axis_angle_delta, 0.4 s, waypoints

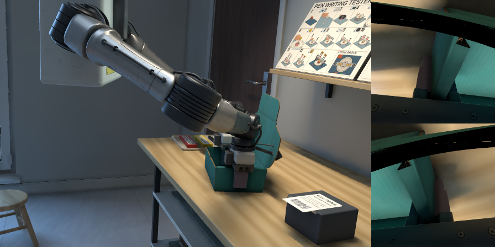R 495 -143 29, 0 0 -100, 9 -100 0, 9. L 474 76 27, 0 0 -100, 9 -100 0, 9. Base. Camera 336 -1218 422, -1 98 -21, 100 2 6

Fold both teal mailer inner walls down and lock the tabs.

right position: -0.1 0.1 -2.1; rotation: -0.96 -0.28 -0.05 0.2; gripper: 0.8
left position: 0.0 -0.1 -1.9; rotation: -0.93 0.36 -0.07 0.4; gripper: 0.8
base: 0.0 0.0 0.0
